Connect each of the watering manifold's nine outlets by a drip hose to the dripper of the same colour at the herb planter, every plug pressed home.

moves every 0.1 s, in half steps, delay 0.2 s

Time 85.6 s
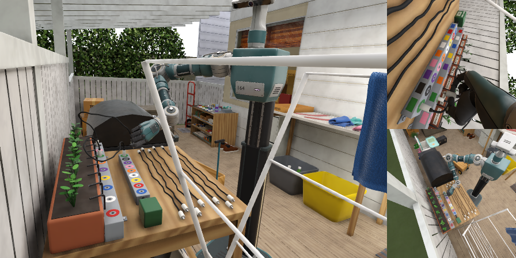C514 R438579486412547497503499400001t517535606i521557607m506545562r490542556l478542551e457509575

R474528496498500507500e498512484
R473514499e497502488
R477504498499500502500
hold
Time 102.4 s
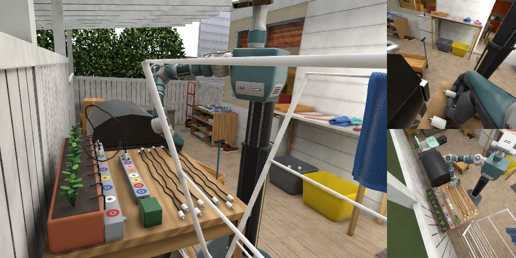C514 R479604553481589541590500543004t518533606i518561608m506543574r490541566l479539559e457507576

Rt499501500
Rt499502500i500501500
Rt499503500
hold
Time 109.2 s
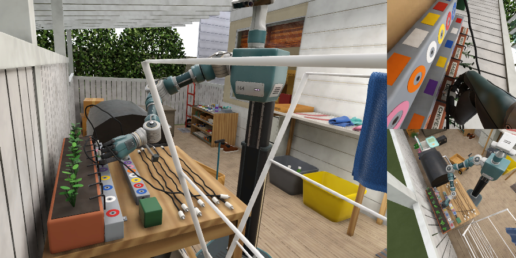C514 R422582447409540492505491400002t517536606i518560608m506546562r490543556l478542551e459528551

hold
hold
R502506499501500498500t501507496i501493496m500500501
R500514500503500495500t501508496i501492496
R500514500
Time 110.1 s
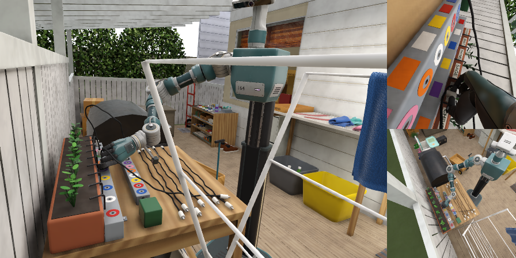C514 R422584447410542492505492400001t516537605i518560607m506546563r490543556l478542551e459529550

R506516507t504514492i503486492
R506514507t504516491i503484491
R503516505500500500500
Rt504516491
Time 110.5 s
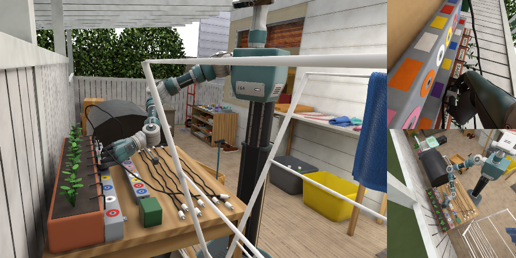C514 R422585447410542492505492400000t515537605i518560607m506546563r490543556l478542551e459529550

hold
hold
R502518508492502500500t506523485i503477484m500499500
R503524510483504498500t507526481i504474481
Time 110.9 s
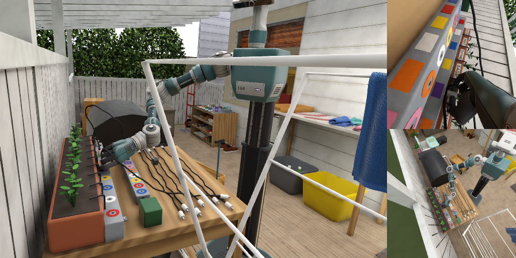C514 R422585447410542492505491401000t515538605i520560607m506546563r490543556l478542551e460530550

R503528512479504499500
R505528513479504499500
R506530509483504498500
R508530506489504499500
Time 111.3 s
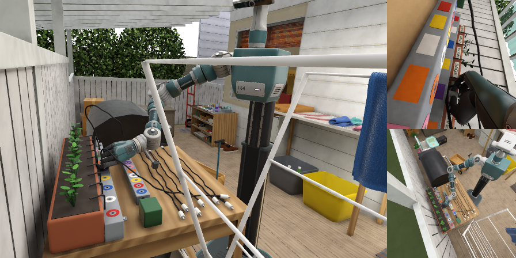C514 R421586448409541488502476403000t512540604i518560606m506545563r490543556l478542551e462534552

R507532502492502500500
R504532501493502498500
R503534503493502498500
R502534508492502500500
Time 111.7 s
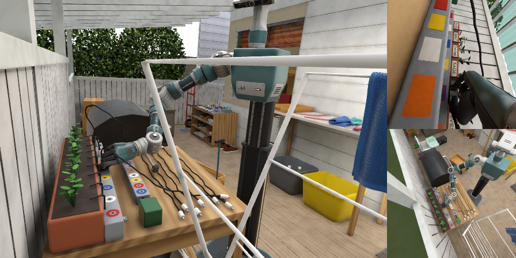C514 R421587448409540486499466406000t510541603i518560606m506545563r490543556l478542551e464536551

R502536508492502500500e508512498
R504536507493502498500
R506534507
hold
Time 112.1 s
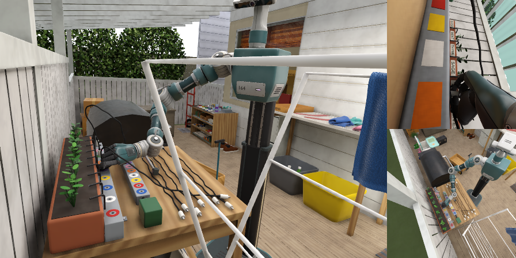C514 R421588448409539484498458409000t508541602i519561606m506545563r490543556l478542551e464538551

Rt513523484i506472481
hold
hold
R507534511502500499500
R507534513
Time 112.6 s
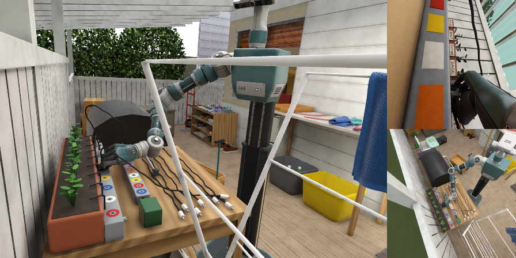C514 R421588448409539484497458409000t508542602i518561607m506545563r490543556l478542551e465538551

R511534510502500499500
R512534505500500500500
R511534501499500498500
R506536500t514522483i506470479
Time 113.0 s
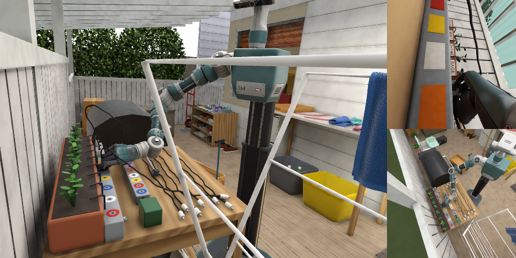C514 R422588448409539484497456410000t507543603i518562607m506545563r490543556l478542551e465539551

R503534503502500499500
R502534508500500500500
R504534509499500498500
R506534509
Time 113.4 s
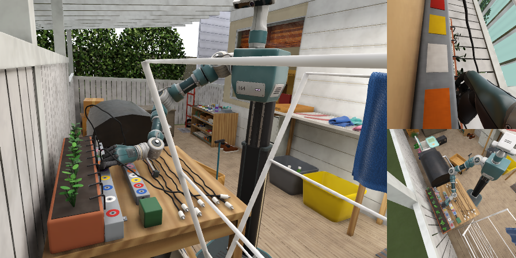C514 R422588448409538484496453412000t507544602i519562607m506545563r490543556l478542551e466540550

hold
hold
R508528506516496500500
R507522504529494501500
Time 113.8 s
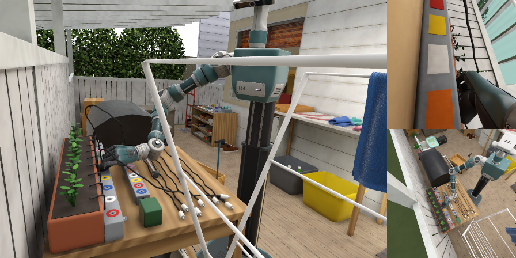C514 R422588448409538483496452412000t506544602i519562607m506545563r490543556l478542551e466540550

R507516502537492501500
R507512502539490500500
R507506502540490502500
R509504502538492502500
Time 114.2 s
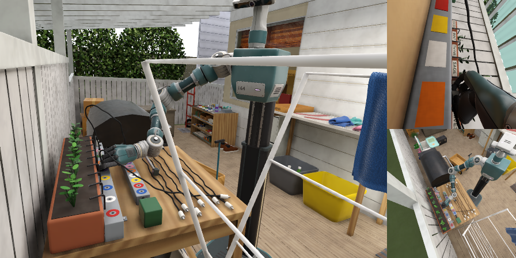C514 R422588448409540487500468405000t508544603i519562607m506545563r490543556l478542551e463536551

R507504502529494501500
R507504502
R507506502
R507506502504500501500
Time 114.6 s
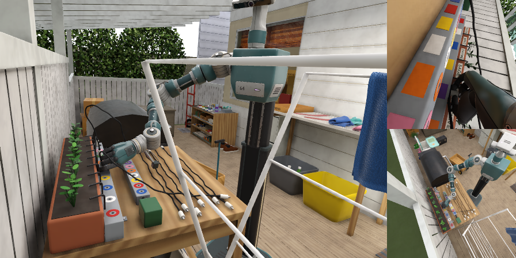C514 R422587448410542491504489401000t510542604i519562608m506545563r490543556l478542551e461531551

Rt511524481i506469477
hold
Rt511523483i506470479
R506502500504498499500t510520486i505473482
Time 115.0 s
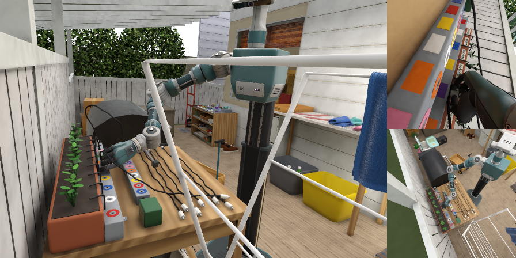C514 R422587448409542492504490401000t511542604i519562608m506545563r490543556l478542551e461531550

R506496500506498500500t510518487i505474484
R506490498t510518488i505476485
R506484498t508517489i504477486
R504474499
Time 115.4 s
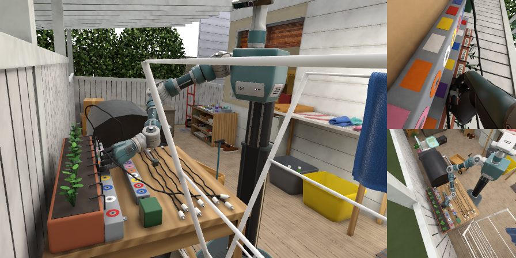C514 R422587448410542492505493400000t513540605i518561609m506545563r490543556l478542551e460531550

R504462499t507518489i504479486e490478503
R504456501t507516491i503480488
R502452499t506512494i502484491m500501499r500501499
R502456499t506507497i501489494l500500499
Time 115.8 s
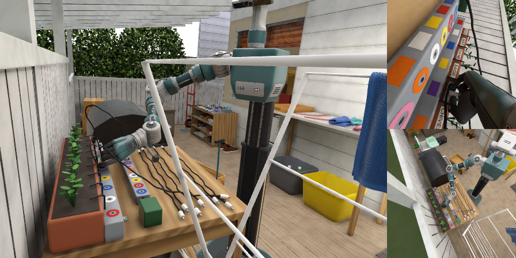C514 R422580447409542492505493400000t513539605i519560609m506545563r490543556l478542551e458527551

R502460499
R502476499
R502490499l500500501
hold
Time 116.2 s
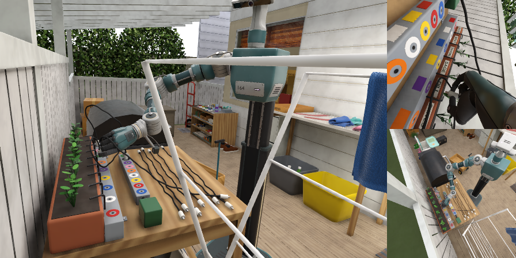C514 R422572447410542492505493400001t515537606i518560609m506546562r490543555l478542550e457524553

hold
hold
hold
hold
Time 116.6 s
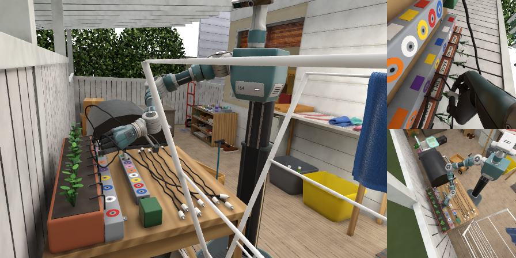C514 R422572447409542492505493400001t515537606i518560609m506546562r490543555l477542551e457523553

R504512501502500501500
R504526501505500503500
R506540500508500506500
R506544500508500508500
R504540501508500506500
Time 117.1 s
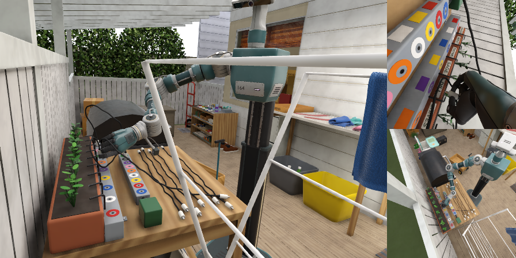C514 R422577447409540494505496400001t515537606i518560609m506546562r490543555l477542551e458526551

R504528501
R502512501502500501500e500502492
Re498498494
R502498499
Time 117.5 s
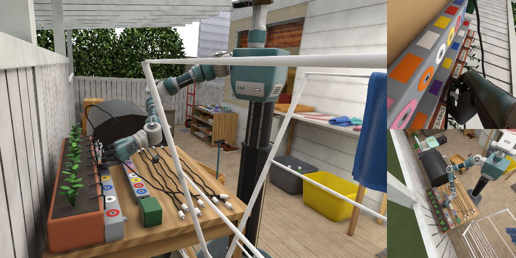C514 R422584448407538495505500400001t515537606i518560609m506546562r490543555l477542551e459529549

hold
R504498499501500502500
R503500497503500503500
R503506497505500505500
R501508498505500505500
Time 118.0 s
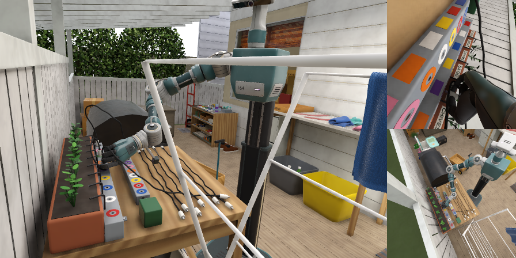C514 R422584447407537496505501400001t515537606i518560609m506546562r490543555l477542551e459529548

R502508499
R502506501
R502508501t503510495i502489494m500500501r500500501l501500500
R503510503t504512494i503487493
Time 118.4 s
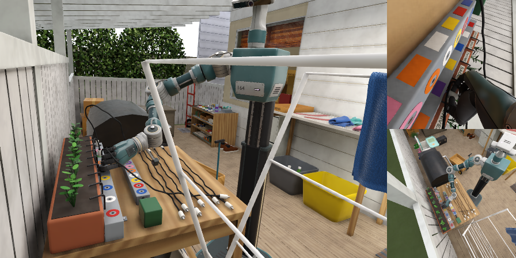C514 R422585447406535497505504400001t515537606i518560609m506546562r490543555l477542551e460530547

R505512505t504514493i503485492
R505512505500500500500t504515492i502484490
R504512507t505516491i501482489
R503510505499500498500t506518490i503481488
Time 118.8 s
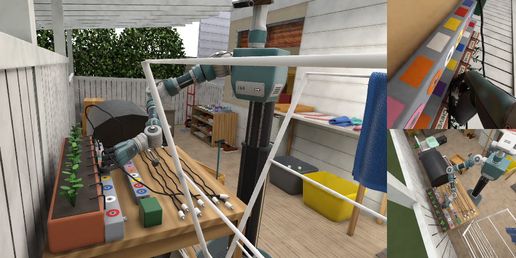C514 R422586447406534497505503400000t514538605i519560609m506546563r490543556l478542551e460530547

hold
hold
hold
R502514508494502500500t507520488i504478485
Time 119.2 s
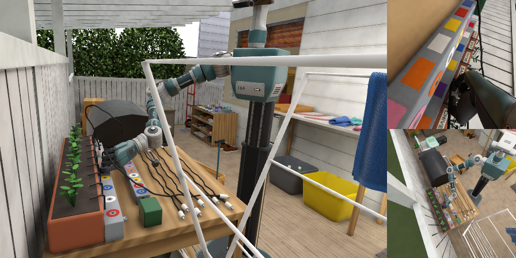C514 R422586447406535496505502400000t513539605i519560609m506546563r490543556l478542551e460530547

R503520510485504500500t509527481i506472478
R503522512481506499500t509527480i506472477
R504524514483504498500
R505526511487504499500i507471477
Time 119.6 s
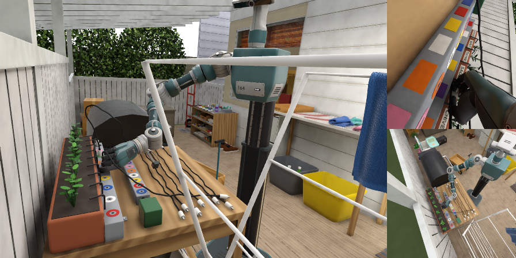C514 R422587447406535495503495400000t512539604i518560608m506546563r490543556l478542551e461533548

R506526509492504500500
R505528505494502500500
R503524503494502500500
R503524505493502498500
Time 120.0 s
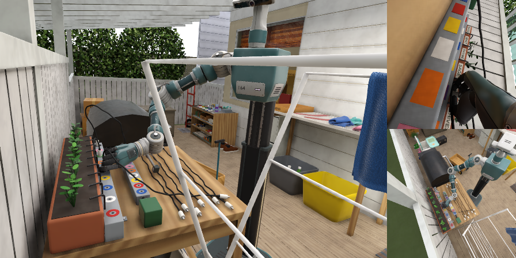C514 R422588448406534494500484401000t511541604i518561608m506546563r490543556l478542551e463536548

R502526508493502498500
R503528510496502499500
R504530509496502499500
hold
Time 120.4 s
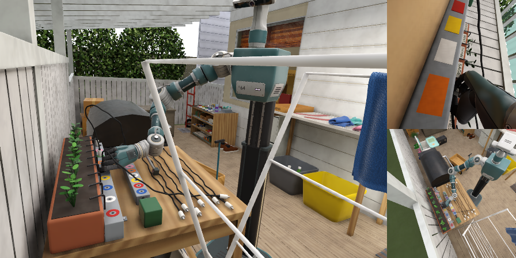C514 R422588448406535493499477403000t511541604i518562607m506546563r490543556l478542551e464537548

hold
hold
R506510500510498499500t511522484i506472481m500499501r500499500l500500501e493492496
R504496493518496499500t509510495i503483491m500499504r500499502l501498502
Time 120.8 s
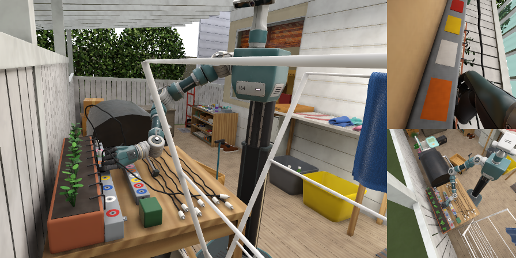C514 R422589448406534493498474403000t510542603i518562607m506546563r490543556l478542551e464538548

R504494493523494502500t506495501i500497498m500499508r500499505l501499504
R507496494525494502500t505489504i499504501m500501507r500498506l501498505
R512498497523494502500t505489504i498505500m500500506r500499504
R521494501519494503500t505490503i498505500m500499505
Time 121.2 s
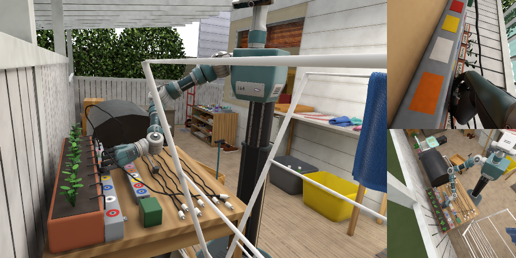C514 R422587447407535495500486401000t514537605i519561607m506544568r490542560l479541554e462534548

R540482502513496501500t503494500i498504500r500500502l500500502
R554468500
R557440497t500500498r500500502l500500502
R557416495t499506497i501496498m500500499r500499502e488476503
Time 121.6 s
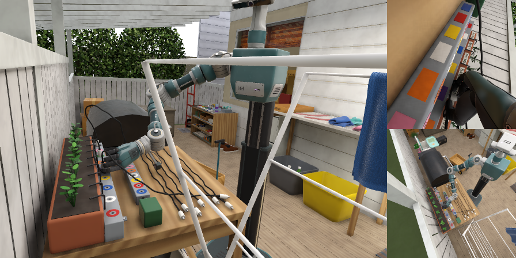C514 R427585447407535496504498400014t519526608i517566607m506543574r490541563l478539557e461532548

R563408494t499515494i502488495m500500497r500499499l501500499e488474495
R572418491499502498500t501521490i504481490r500500497l501500497e492484486
R581442487496504485500t502519491i504483491m500500497
R587468483494506470500t499491504i498509505m500500502r500500502l500500502
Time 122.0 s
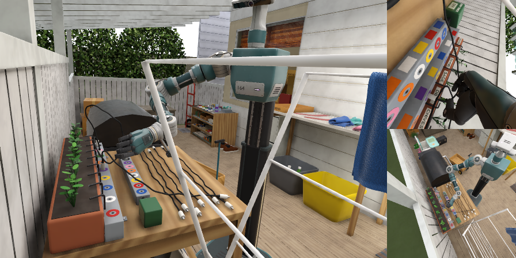C514 R440569446407535496504498400001t518535603i519559604m506543572r490540564l479539558e459528547

R583486484493508465500r500500502
R577494486494508462500t499489505r500500502
R571500486494508462500r500500502
R567502487492508463500t500498501m500500501e508512475
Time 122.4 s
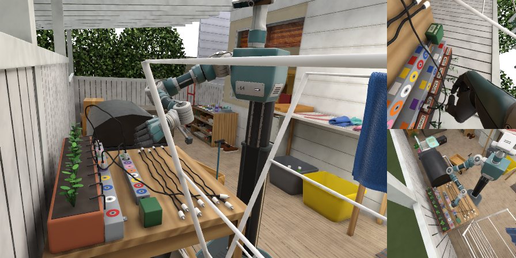C514 R457564443416554497499493400005t518533605i518562607m506543573r490541564l479539559e460531541

R563504488492508463500
R561502488492508463500
R561504490492506463500
R560504491492506463500
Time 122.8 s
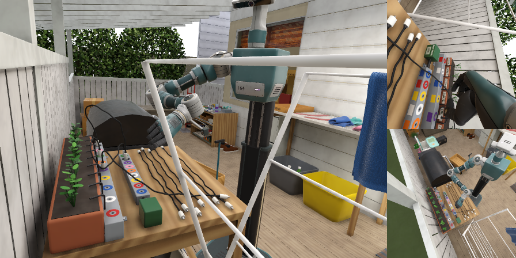C514 R471565440434575498491490401009t518530606i518564608m506543574r490540566l479539559e463534536

R558508491494508460500
R558508491494508462500
R558510491492508463500
R558512491492506463500
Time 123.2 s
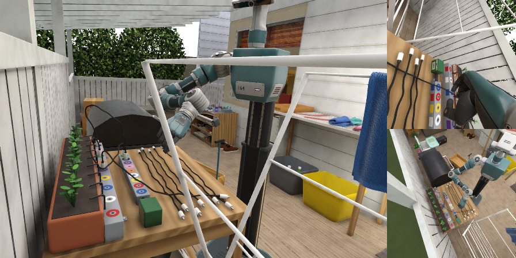C514 R484567438458590497483489402009t518530606i518564608m506543574r490540566l479539559e466539534

R556514494492506463500e514520505
R556516494492508463500
R557518495492508463500
R557520495492508463500
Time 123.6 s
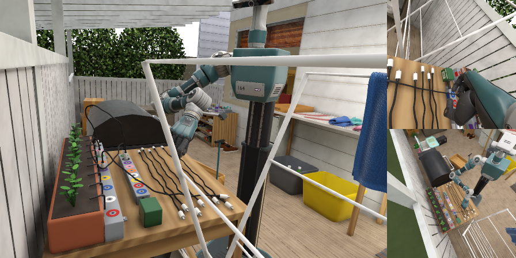C514 R497570437483598493475489404009t518530606i518564608m506543574r490540566l479539559e470544534

R559522497492506463500
R561526496492506463500
R564530498492508463500
R565532497492508463500
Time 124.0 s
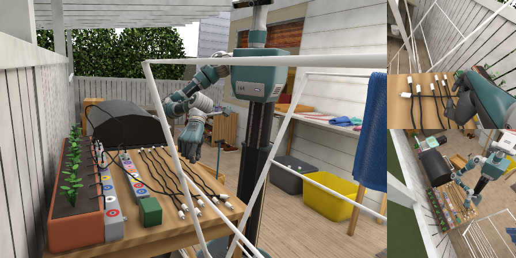C514 R510575435511599488467492406009t518530606i518564608m506543574r490540566l479539559e475550537

R566532499493506465500
R562530498494506469500
R556528500495504474500
R545522499497504482500e523516510
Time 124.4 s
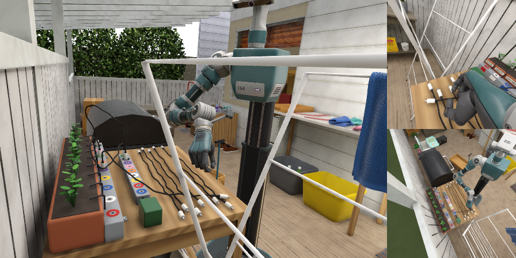C514 R524581435535592482461497408009t518530606i518564608m506543574r490540566l479539559e483558541

R527514499497502490500e512508505
R512504499e503502503
hold
hold
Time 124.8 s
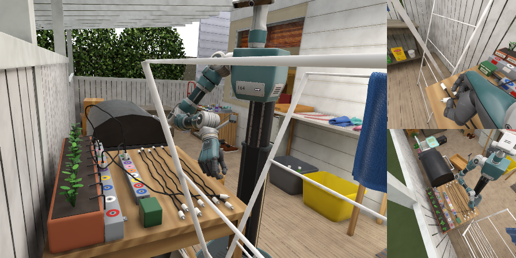C514 R532585434545587479459500409009t518530606i518564608m506543574r490540566l479539559e487560542

R495512495500496500500
R489526490500492500500
R489526490500480500500
R492516494500470500500
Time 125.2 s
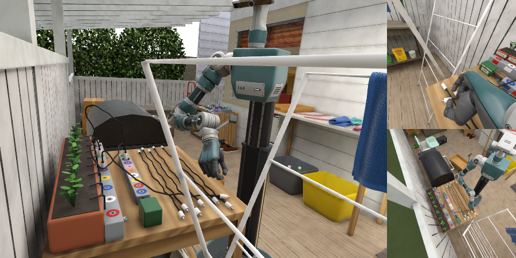C514 R531587434546587480461500408009t518530606i518564608m506543574r490540566l479539559e486560542

R494510493500466500500
R497510495500464500500
R497510495500464500500
R497508495500466500500
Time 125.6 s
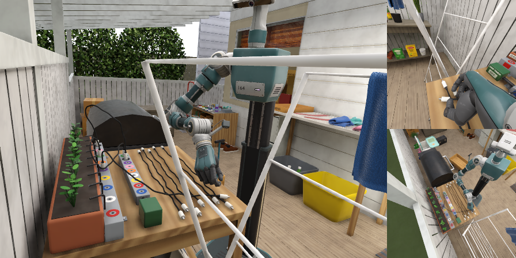C514 R529590432549587490481500402009t518530606i518564608m506543574r490540566l479539559e478553538

R498508494500468500500
R499508496500470500500
R499508496500476500500
R499506496500482500500
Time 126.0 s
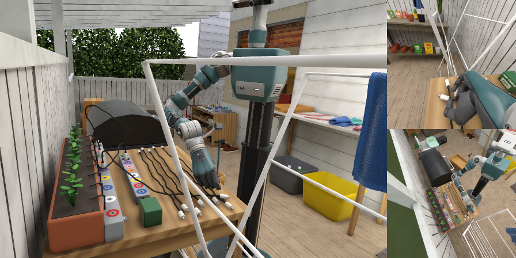C514 R528593432550587503506500400009t518530606i518564608m506543574r490540566l479539559e474548532

R499504498500490500500
hold
hold
hold
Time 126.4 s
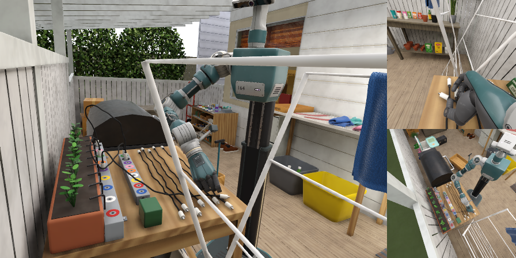C514 R527594431549587508517500401009t518530606i518564608m506543574r490540566l479539559e473547529

R513508503497504503500
R522518507493510504500
R527532509489516507500
R527540507486520510500
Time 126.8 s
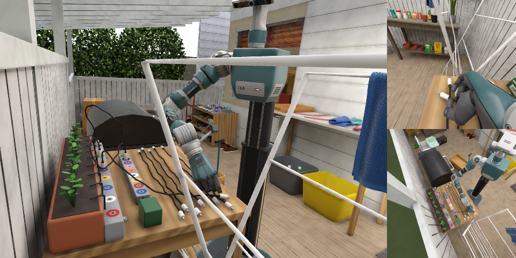C514 R529596431548587505514498401009t518530606i518564608m506543574r490540566l479539559e474548531

R520536505488516509500e523528525
R511524501491510506500
R504512499
R505510503
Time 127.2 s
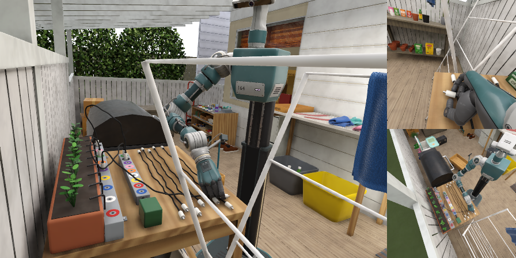C514 R532602432543590492503490401009t518530606i518564608m506543574r490540566l479539559e479554536

Rl500499501
hold
Rt500503500i500497500
Rt500505500i501495500
